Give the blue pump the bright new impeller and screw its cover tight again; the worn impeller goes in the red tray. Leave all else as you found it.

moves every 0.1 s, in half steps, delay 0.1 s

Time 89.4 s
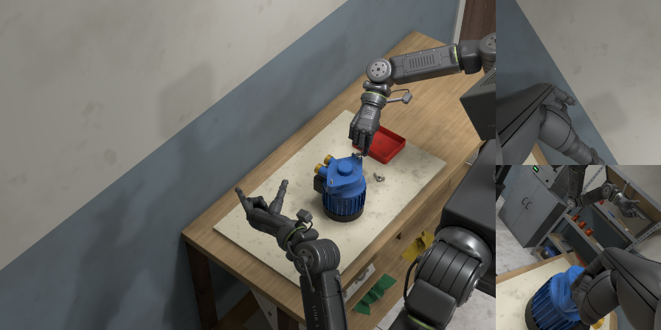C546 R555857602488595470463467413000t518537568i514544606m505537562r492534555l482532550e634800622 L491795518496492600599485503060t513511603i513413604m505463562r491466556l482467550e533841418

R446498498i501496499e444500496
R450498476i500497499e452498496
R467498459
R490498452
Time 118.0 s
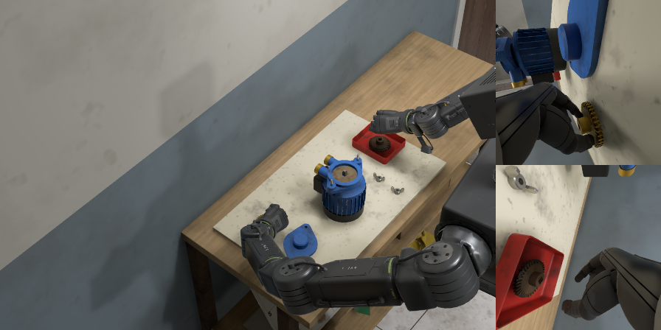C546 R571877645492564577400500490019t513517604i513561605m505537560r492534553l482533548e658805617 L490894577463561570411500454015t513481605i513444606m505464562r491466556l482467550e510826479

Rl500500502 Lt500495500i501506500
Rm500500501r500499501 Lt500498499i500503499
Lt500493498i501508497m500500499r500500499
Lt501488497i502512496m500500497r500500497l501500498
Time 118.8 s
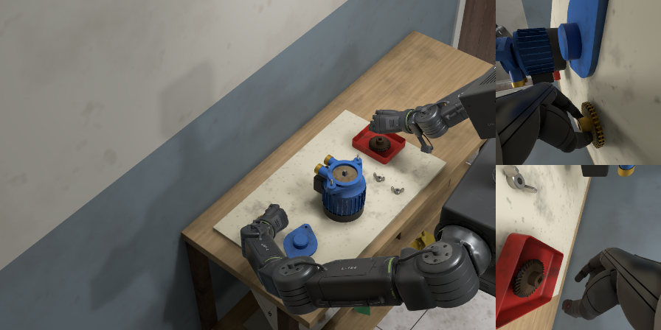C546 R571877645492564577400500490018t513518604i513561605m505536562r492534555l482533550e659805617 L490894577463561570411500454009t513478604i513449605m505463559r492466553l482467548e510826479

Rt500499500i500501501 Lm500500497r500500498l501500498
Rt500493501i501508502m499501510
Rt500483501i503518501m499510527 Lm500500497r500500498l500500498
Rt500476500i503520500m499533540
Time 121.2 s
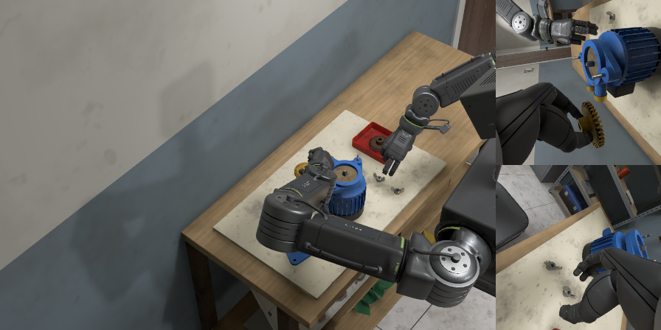C546 R577882610489597520445511417046t513510605i520568605m505569605r492534555l482533550e654796620 L519851584445561557429501430009t513478604i513449605m505462553r492465547l482465543e504781486

R504524458472460479500 L618506523500478500500e532552572
R501524472482476487500e449520504 L594520518500482500500e527574555
R502518484e469512502 L559530510e515578533
R500506492497496497500 L530528502e507560513
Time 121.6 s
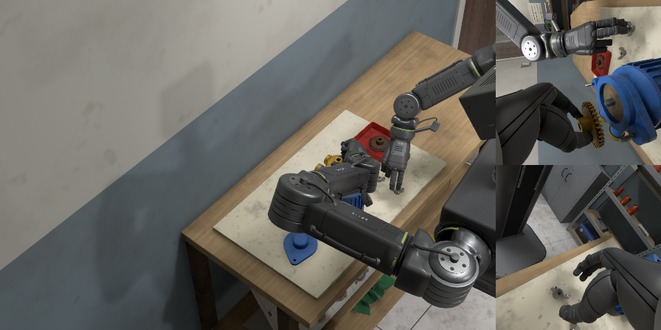C546 R578885602499600502469501405046t513510605i520568605m505569605r492534555l482533550e644799621 L538851588438561549438500421009t513478604i513449605m505462553r492465547l482465543e510786498

hold
L502508496
L500502497
hold
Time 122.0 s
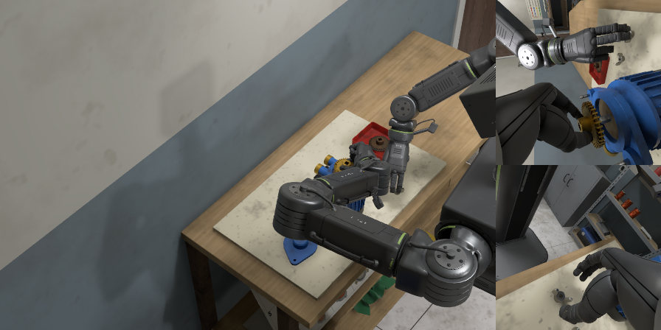C546 R578886601500600500470500405046t513510605i520568605m505569605r492534555l482533550e642799621 L542855589437561548440500420009t513478604i513449605m505462553r492465547l482465543e510793500

hold
hold
L499500499
L496502501
L497506503
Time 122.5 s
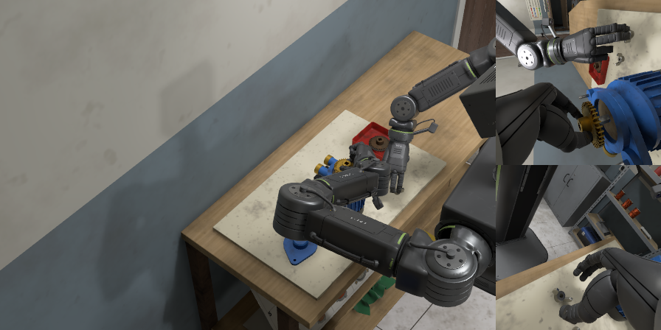C546 R578886601500600500470500405046t513510605i520568605m505569605r492534555l482533550e642799621 L542855589437561548440500420009t513478604i513449605m505462553r492465547l482465543e510794500

L499508501
L500510500
L500512497
L500512497
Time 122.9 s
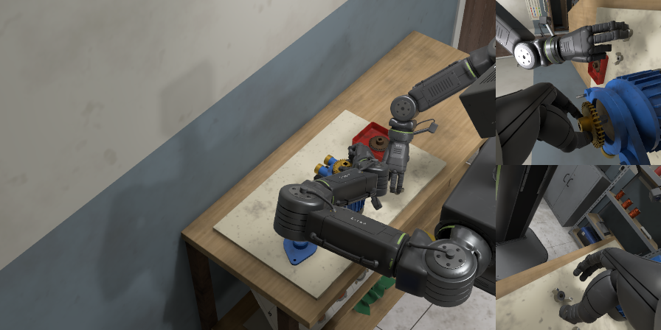C546 R578886601500600500470500405046t513510605i520568605m505569605r492534555l482533550e642799621 L541857590437561548440500420009t513478604i513449605m505462553r492465547l482465543e511795500

L502512496
L500510497
L500510497
L500510497
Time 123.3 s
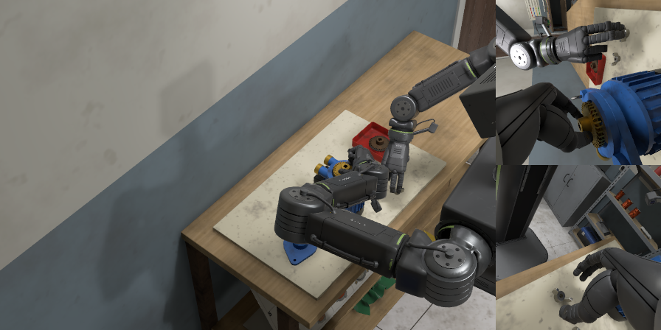C546 R578886601500600500470500405046t513510605i520568605m505569605r492534555l482533550e642799621 L541859590437561548440500420009t513478604i513449605m505462553r492465547l482465543e511797500

L502512496
L502512496
L502512496
hold
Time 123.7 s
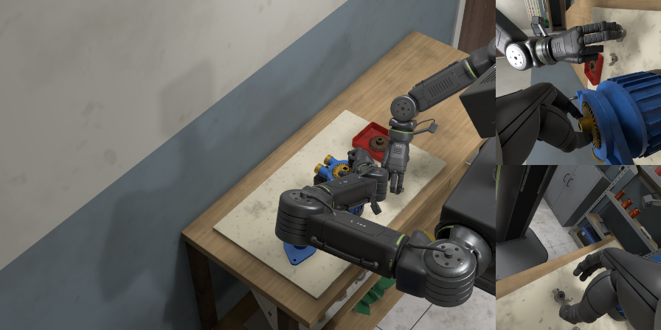C546 R578886601500600500470500405046t513510605i520568605m505569605r492534555l482533550e642799621 L541861590437561548440500420009t513478604i513449605m505462553r492465547l482465543e511799500

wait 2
Lt502491498i502509497r500499500
L500498497t500498500i500502500r500499500
Lt500501500i500499500r500501500
L500492497t500501500i500499500r500501500
L500476497t500502500i500498500
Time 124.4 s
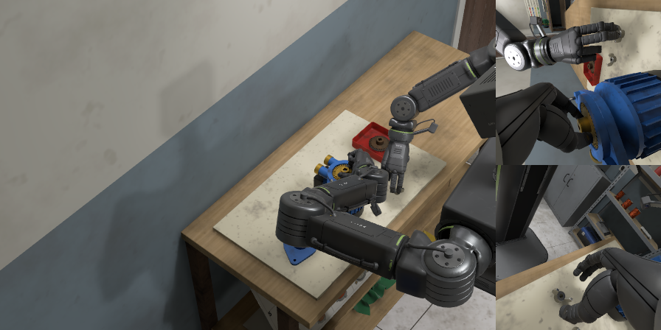C546 R578886601500600500470500405046t513510605i520568605m505569605r492534555l482533550e642799621 L541862590437561548440500420012t512479605i513447606m505462553r492465547l482465543e511800500

L499452496t500502500i500498500e497454503
L488426484500498500500t500506500i499491500m500500502r500500502l500500501e486434488
L474406470500494500500t501511500i500487500m500503504l501502502e482418473
L458396452500492500500t501515500i500483500m500500504r500501505l500502504
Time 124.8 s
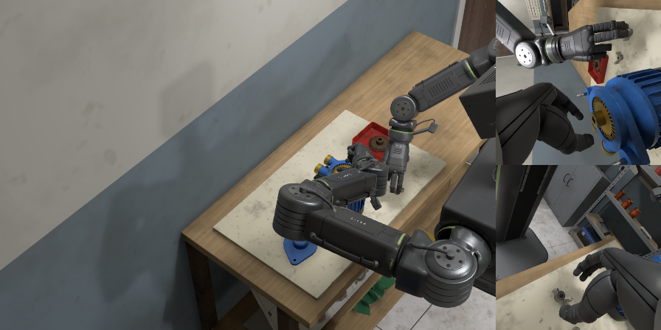C546 R578886601500600500470500405046t513510605i520568605m505569605r492534555l482533550e642799621 L540854589437561547440500420018t512483605i512442606m505462554r492465548l482465543e510794500

L442398439500490500500t500518500i500482500m500500505r500501503l500501503
L427420423500490500500t500515500i500485500m500500505l500500502
L418452413500490500500t500508499i500490499m500500505r500500502l500500501
L421506413500490500500l500500501e468498401
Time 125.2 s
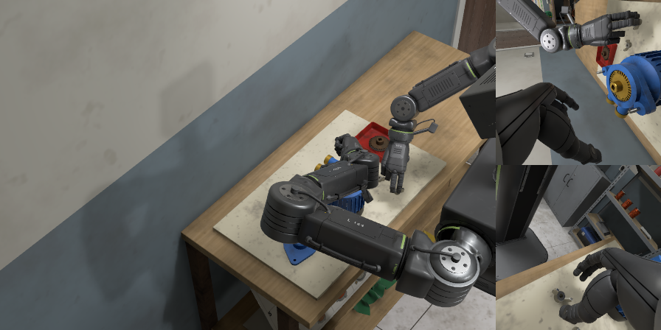C546 R578886601500600500470500405046t513510605i520568605m505569605r492534555l482533550e642799621 L531839579435561544444500417047t512502605i512421606m505464560r492466552l482467547e505781489

L427554420499490501500l500500501
L444596438499488501500r500500503l500500503
R501500499 L456618451499488501500
L467630459500490500500
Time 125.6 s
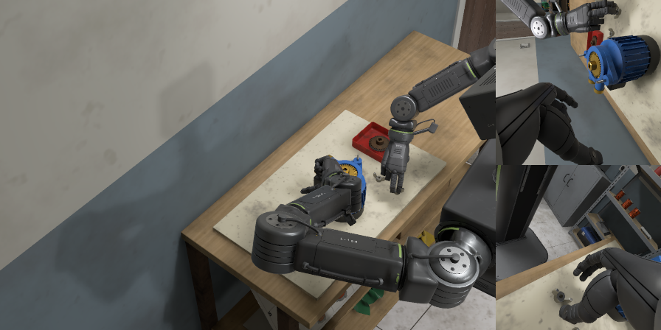C546 R578886601500600500470500405046t513510605i520568605m505569605r492534555l482533550e642799621 L519847567432561540449500414049t513502604i512419605m505463562r492466555l482467549e500784474

L473634465500490500500e501600480
L475634468500490500500e508598485
L478628471500492500500e513590490
L485608478500494500500
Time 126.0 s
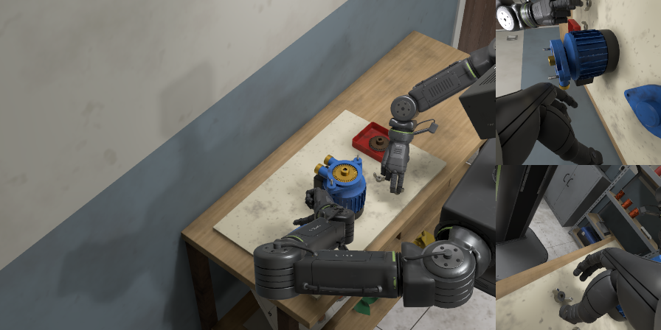C546 R578887601500600500470500405046t513510605i520568605m505569605r492534555l482533550e642799621 L514870561430561536454500411049t513502604i512419605m505463562r492466556l482467550e500801470

L491582484500496500500
L497550491
hold
hold
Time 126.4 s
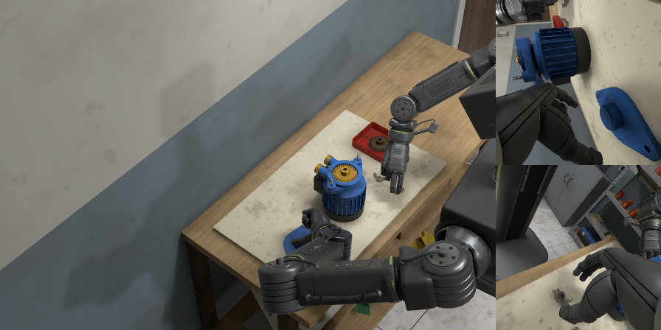C546 R578887601500600500470500405046t513510605i520568605m505569605r492534555l482533550e642799621 L512883559429561534456500410049t513502604i512419605m505463562r492466556l482467550e502812469

hold
hold
L500512497500498500500t500493500i500506500
L500526497500496500500
L499538496t500493500i500506500
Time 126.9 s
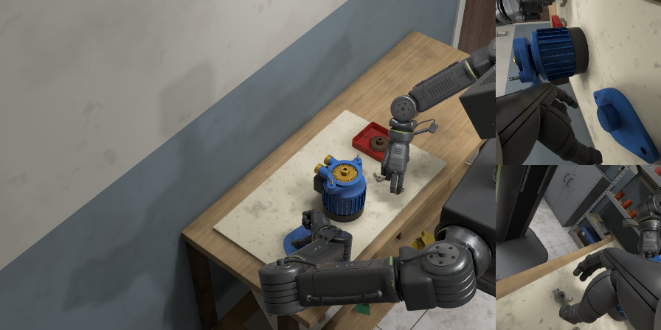C546 R578887601500600500470500405046t513510605i520568605m505569605r492534555l482533550e642799621 L512884559429561534457500410045t513500604i513422605m505463562r492466556l482467550e502813469

L500540497t500494500i500506500
L500538497500498500500t500494500i500506500e511526509
L503534497i500506500e510522510
L502522496t500496500i500506500e507514507
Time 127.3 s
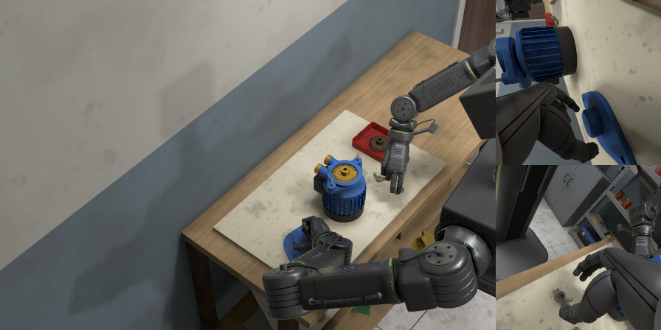C546 R578887601500600500470500405046t513510605i520568605m505569605r492534555l482533550e642799621 L512891559428561533458500409033t513492604i513429605m505463562r492466556l482467550e504818470

Lt500496500i500506500e504508504
L500502497t500496500i500505500
Lt500496500i500505500
Lt500496500i500505500
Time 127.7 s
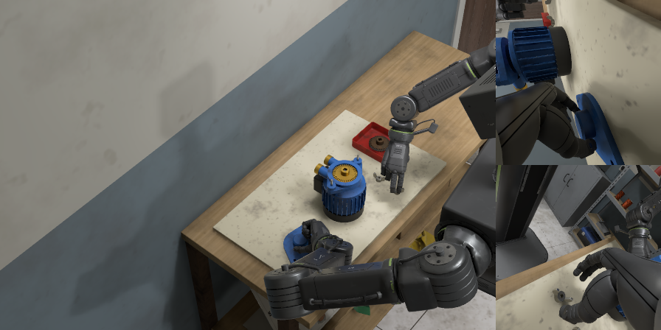C546 R578887601500600500470500405046t513510605i520568605m505569605r492534555l482533550e642799621 L512893559428561532459499409026t513488604i513435605m505463562r492466556l482467550e505820471

Lt500496500i500499500
Lt500499500i500499500
Lt500493500i501508499r500500499l501500499
Lt501484497i502518496m500500497r500500497l501500498
Lt502478495i503524494
Li503522494l500500498
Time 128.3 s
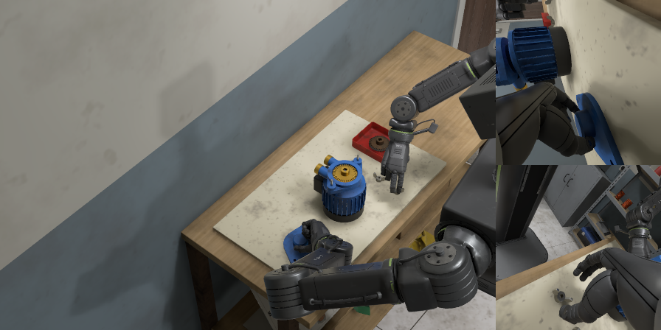C546 R578887601500600500470500405046t513510605i520568605m505569605r492534555l482533550e642799621 L512893559428561532459500409022t513485604i513437605m505463561r492466555l482467549e505820471

Lt502477494i503523494m500500497r499500498l500500498
Lr499500498
Lm500500497r500500498l501500498
L500488497m500500497r500500498
L500468497500502500500
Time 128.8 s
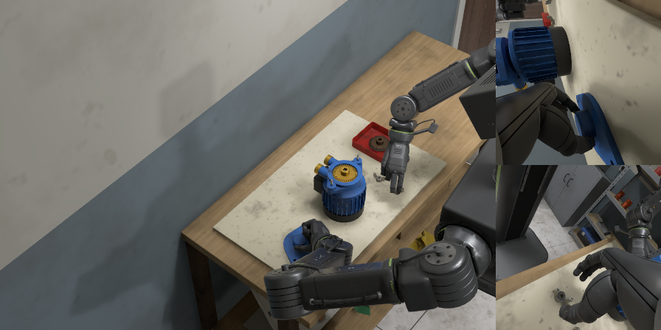C546 R578887601500600500470500405046t513510605i520568605m505569605r492534555l482533550e642799621 L512893559428561532459500409021t513484604i513438605m505463557r492466551l482467547e505820471

L500436497501504501500m500500498r500500498l500500498
L500402497501510501500e474428484
L502376496501514501500m500499498r500499498e471404481
L502362496500518500500e474392478
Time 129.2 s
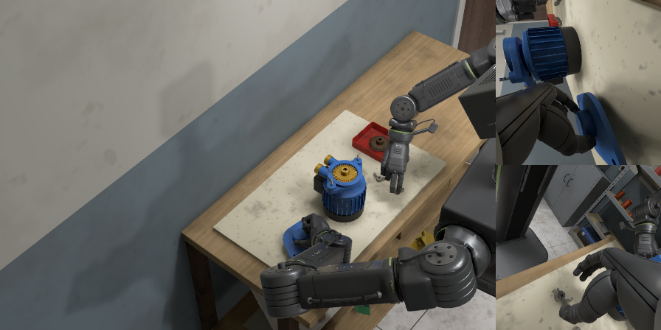C546 R578887601500600500470500405046t513510605i520568605m505569605r492534555l482533550e642799621 L512885559429561534457500410021t514484604i513438605m505463554r492467549l482467545e503815469

L501358499500518500500e480388475
L506360503500520500500e486386480
L519368518500522500500e496390498
L541384538500524500500r500499499l500499499e503400527
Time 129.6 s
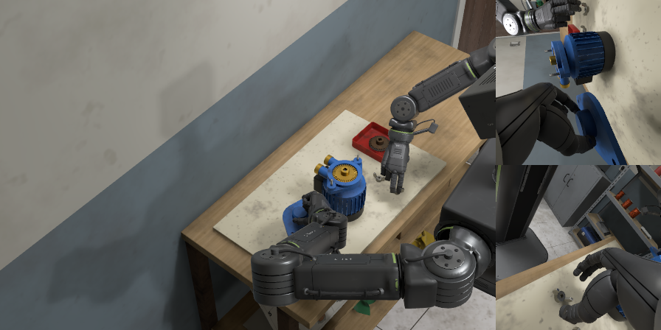C546 R578887601500600500470500405046t513510605i520568605m505569605r492534555l482533550e642799621 L512863559433561541448500415021t514484604i513438605m505462553r492466548l482467544e499797465

L562410560500524500500e512426560
L580442579500522500500e517452585
L589472589500522500500e527478607
L595488595501520499500e532494613
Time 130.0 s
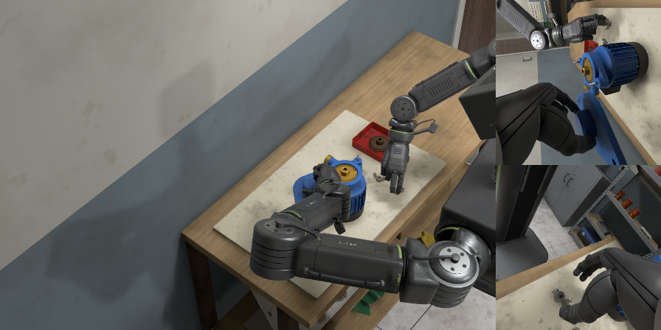C546 R578887601500600500470500405046t513510605i520568605m505569605r492534555l482533550e642799621 L520847568439561550437500422021t514484604i513438605m505462553r492465548l482466543e500783472

L592500592503520500500t500477494r499499499l500499500e536506609
L587508583503518500500
L569518561501516499500
L543528537
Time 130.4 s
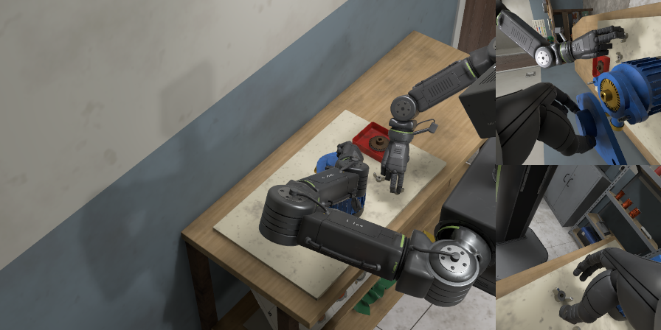C546 R578887601500600500470500405046t513510605i520568605m505569605r492534555l482533550e642799621 L535847584445561556429500430021t514484604i513438605m505462553r491464547l482465543e505782490

L518526513
L506518500
hold
hold
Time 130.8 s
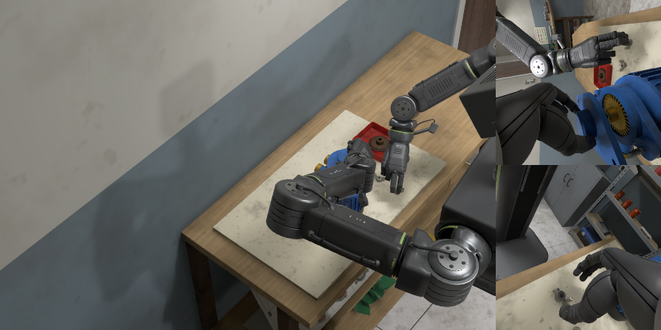C546 R578887601500600500470500405046t513510605i520568605m505569605r492534555l482533550e642799621 L541851589448562559426500433021t514484604i513438605m505462553r491464547l482465543e508787495

hold
hold
L500502497499502501500
L500506497496504501500
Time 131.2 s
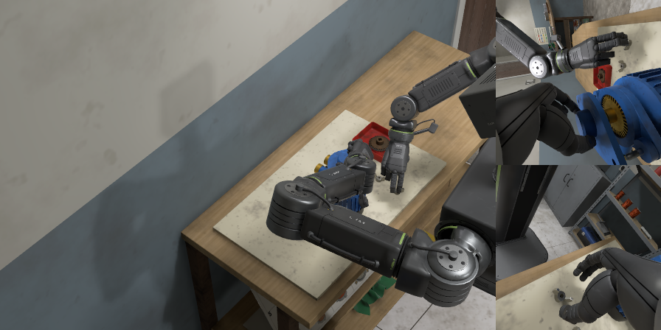C546 R578887601500600500470500405046t513510605i520568605m505569605r492534555l482533550e642799621 L541851589448562559426500433021t514484604i513438605m505462553r491464547l482465543e508787496

L500510497
L502510496
L502510496
L502510496
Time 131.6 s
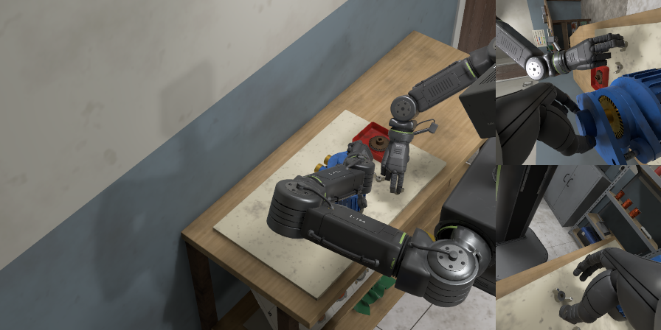C546 R578887601500600500470500405046t513510605i520568605m505569605r492534555l482533550e642799621 L541853589448563558424499435021t514484604i513438605m505462553r491464547l482465543e508787496

L500510497
L500510497
L502510496
L502510496
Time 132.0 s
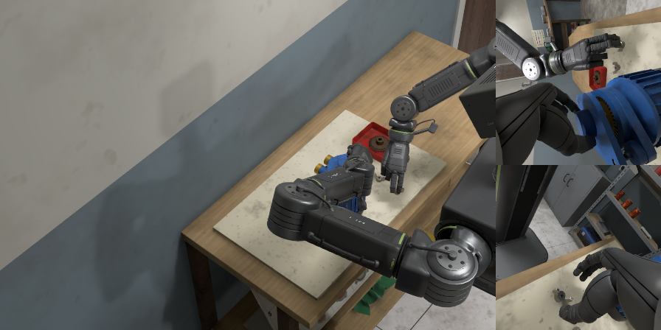C546 R578887601500600500470500405046t513510605i520568605m505569605r492534555l482533550e642799621 L541855589448563558424499435021t514484604i513438605m505462553r491464547l482465543e508789496

L502508496
L502508496
L502510496
L502510496
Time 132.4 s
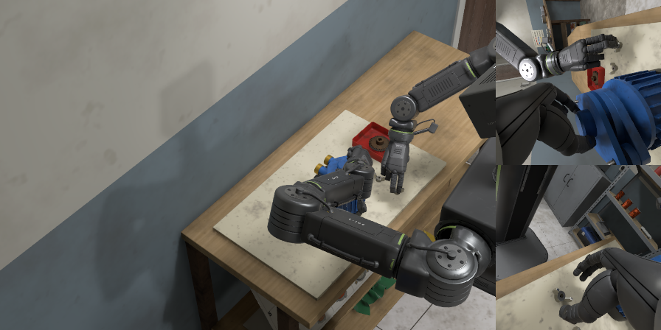C546 R578887601500600500470500405046t513510605i520568605m505569605r492534555l482533550e642799621 L541857589448562559424499435021t514484604i513438605m505462553r491464547l482465543e508791496

L500508497
hold
hold
R501508499500492500500t500502500i500498500m500498500
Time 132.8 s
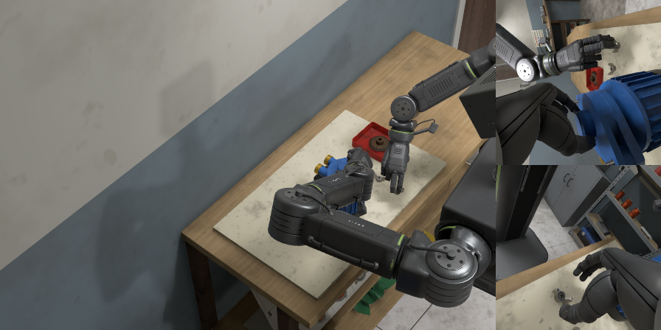C546 R578887601500600500470500405046t513510605i520568605m505569605r492534555l482533550e642799621 L541859589448562559424499435021t513484604i513438605m505462553r491464547l482465543e508793496

R501520499500486500500t500505500i500495500m500495500
R501530499500484500500
R501536499500486500500t500505500i500495500m500495500
R501534499t500504500i500495500m500495500
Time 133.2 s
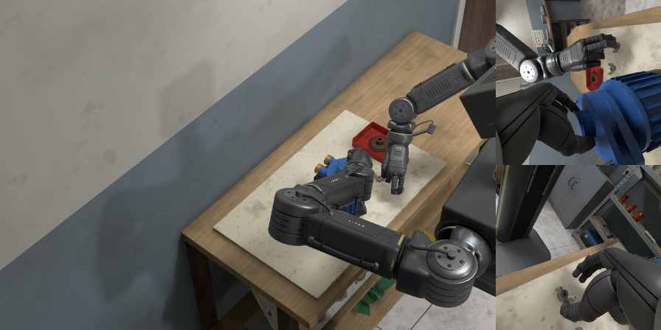C546 R578889601500600500476500403039t513513605i520565605m505565605r492534555l482533550e640801621 L541859589448563559424499435021t513484604i513438605m505462553r491464547l482465543e508793496

R503530497t500504500i500495500m500495500
R501520499t500504500i500495500m500495500
Rt500504500i500495500m500495500
Rt500504500i500495500m500495500
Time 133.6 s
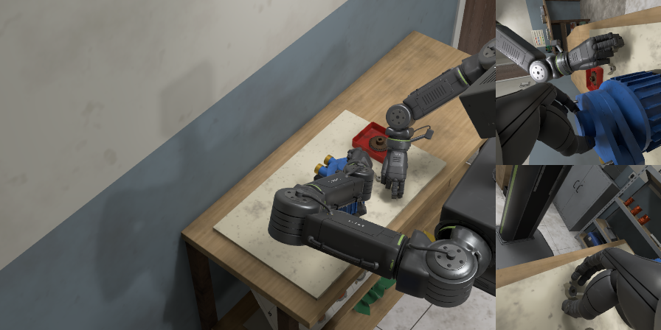C546 R578895601500600500480500402028t513518605i520559605m505559605r492534555l482533550e637804621 L541859589448563558424499435021t513484604i513438605m505462553r491464547l482465543e508793496

Rt500505500i500495500m500495500
Rt500505500i500495500m500495500
Rt500506500i500495500m500495500
Rt500506500i500495500m500495500
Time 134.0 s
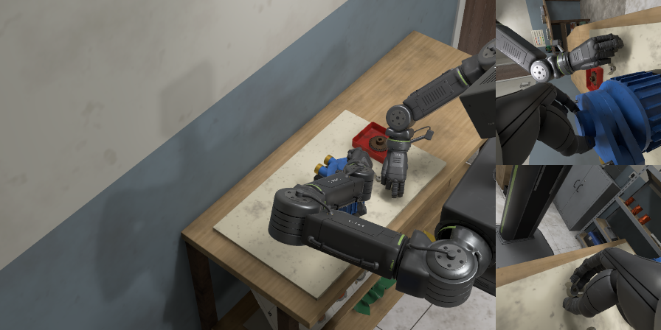C546 R578895601500600500479500402019t513521605i520553605m505553605r492534555l482533550e637804621 L541859589448563559424499435021t513484604i513438605m505462553r491464547l482465543e508793496

Rt500507500i500494500m500495500
Rt500508499i500494500m500495500
Rt500509499i500494500m500495500
Rt500506498i500498499m500499499
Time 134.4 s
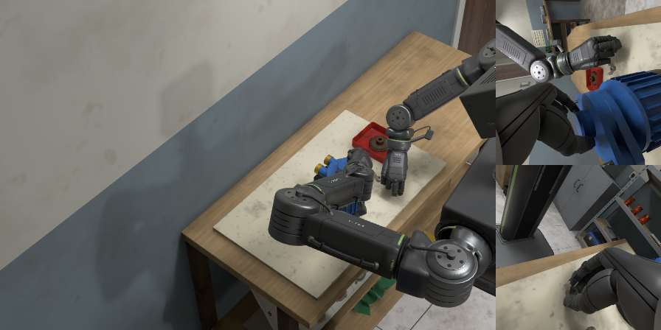C546 R578895601500600500479500402011t513523606i520547606m505548606r492534555l482533550e637804621 L541859589448563559424499435021t513484604i513438605m505462553r491464547l482465543e508793496

Rt500511497i499497498m500498498l500500499
Rt501515495i499495497m500496497r500500498l500500498
Rt501517495i498494497m500494497
Rr500500497l501500498
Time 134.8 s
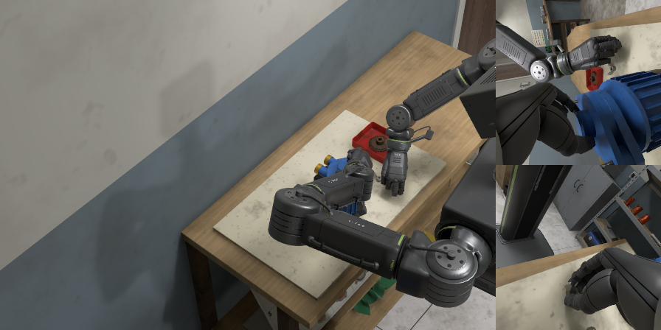C546 R578895601500600500479500402009t513525605i520546605m505548605r492534555l482533549e637804621 L541859589448563558424499435021t513484604i513438605m505462553r491464547l482465543e508793496

Rt501511497i499496499m500495498l501500498
Rt501513496i499495498m499494497r500500498 Lt500488498i501512498
Rt501512497r500500498l500500498 Lt499500500i500501500
Rt501511497i499495498r500500498l500500498 L501498499t500501500i500499500
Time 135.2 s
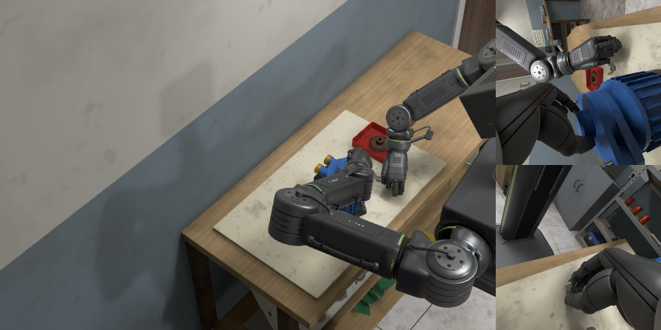C546 R578895601500600500479500402008t513526605i520546605m506548605r492534552l483533547e637804621 L541859589448563558424499435021t513484604i513438605m505462553r491464547l482465543e508793496

Ri499496499m500495498r500500498 L501496499t500502500i500499500
R500486497r500500498l500500498 L500484497t500502500i500498500
R500464497500502500500 L500466497t500502500i500497500
R494432497500508500500 L496440490500498500500t500508500i500492500m500501504r500501503l500501502e500440497
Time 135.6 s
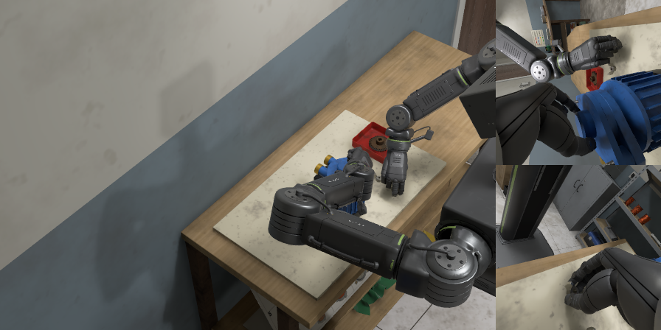C546 R578895601500600500480500402008t513526605i520546606m505548605r492533550l482533545e637804621 L541858589448563558424499435025t513487605i513436606m505462553r491464547l482465543e508792496

R487398495500518500500 L491418481500492500500t500509500i500490500m500502506l501502503
R477374497500526500500i499495498r500501499l500501499 L474416458500486500500m500502506r500502506l500502505
R470362495500530500500 L455438429500484500500m500500505l500501502
R468358495500530500500t501513497i499494498m500493497e534450501 L438466405500484500500i500499500m500499504r500500503l500500501
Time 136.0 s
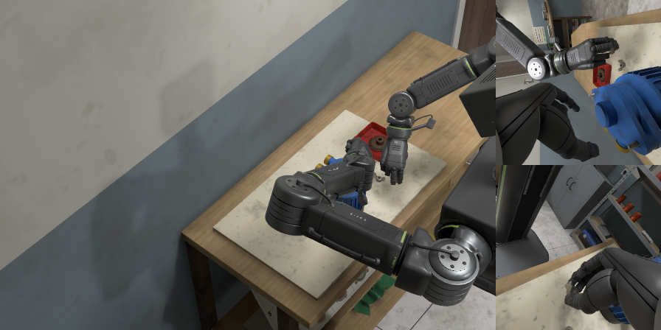C546 R576881601500600500472500404008t513526605i520546606m505548605r492534549l482533544e643798621 L539847587446563557427499432037t512495605i512426606m505464558r491465550l482467546e507781494

R466358493500530500500t502514496r499501499l500501499e527452497 L425492392501484499500r500500502l501500501
R463358493499532499500t502515496i498494498e521454496 L421506387501484499500m500500502l501500503
R459360495499534499500m499492496 L423514386499484499500r500500502l501501502
R442374494499536499500r500501499 L424518387499484499500l500500502e482512379
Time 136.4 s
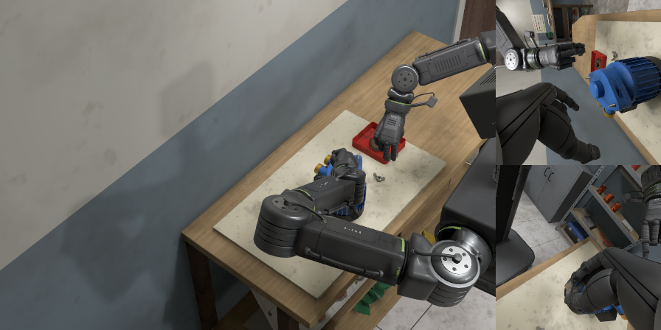C546 R571858601500600501455501410008t513526605i521546606m506548605r491535547l482535543e649790621 L528844571442563552433500426040t513496605i512425606m505463562r491466554l482467548e501779477

R418398495500534500500 L424522387500484500500e490514375
R403448493500534500500 L424524387500484500500
R403512493500536500500 L425524389500484500500e507530367
R425556494500532500500 L434520400499484499500e514532377
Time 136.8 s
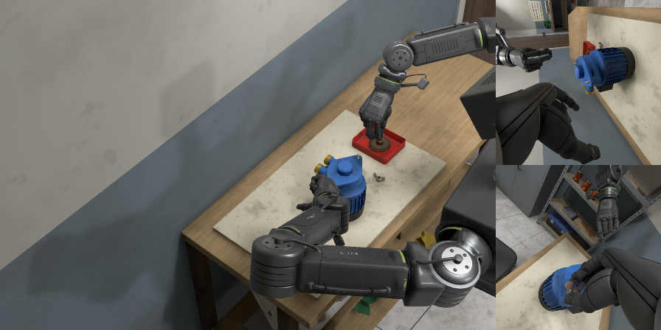C546 R559840600501600500439501421008t514526605i520546606m505548605r491536547l482535543e644784621 L516847552438563547440500420039t513497605i512425606m505464562r491466555l482467550e499781456

R455574496500524503500 L449516419499488499500
R483560497500516503500 L466510447500492500500
R497538500 L484506471
hold
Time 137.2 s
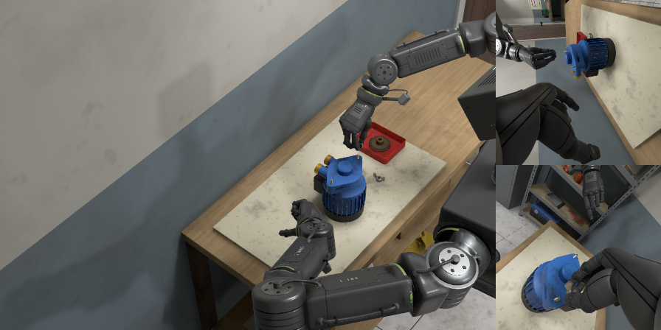C546 R549850599501600500427500431008t514526605i520546606m505548605r492536547l482535543e635785622 L506850538435563542446500416039t513497605i512425606m505464562r491466555l482467550e501786438

R503506500t500510497i499495498m500494498r500501500
hold
hold
Rt500511497m499494497
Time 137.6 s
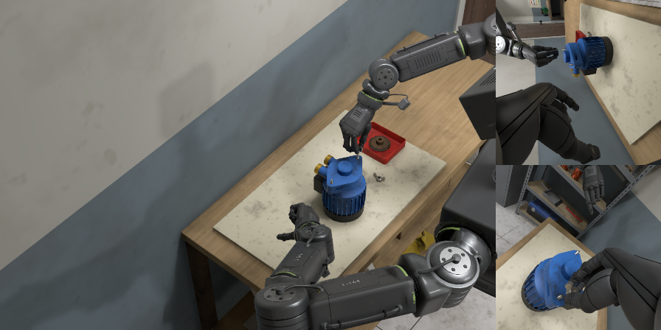C546 R549852600500600500426500433008t513526605i520546606m506548606r492536547l482535543e635786622 L505850537435563542446500416039t513497605i512425606m505464562r491466555l482467550e502787436

hold
R503498500
L503498500
hold
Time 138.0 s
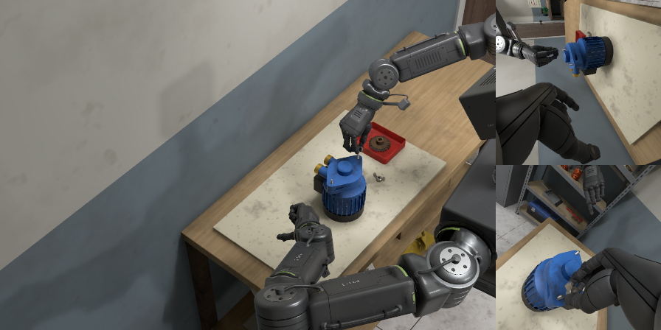C546 R549852600500600500426500433008t513526605i520546605m505547605r492536547l482535543e635786622 L505850537435563542447500415039t513497605i512425606m505464562r491466555l482467550e502787436

hold
hold
R503500497
R503504497
R504508499
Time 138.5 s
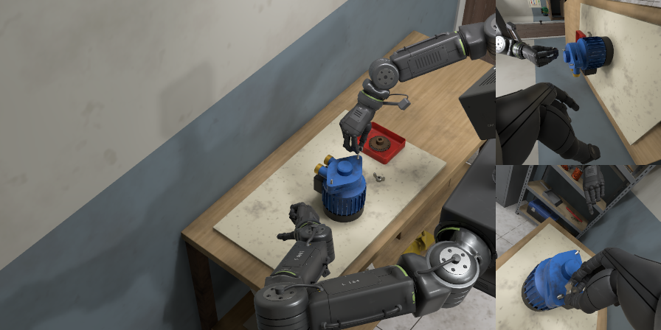C546 R549852600500600500426500433008t513526605i520546605m505547605r492536547l482535543e635786622 L505850537435563542447500416039t513497605i512425606m505464562r491466555l482467550e502787436

R506512497
R506512497
R504514496
R503512497
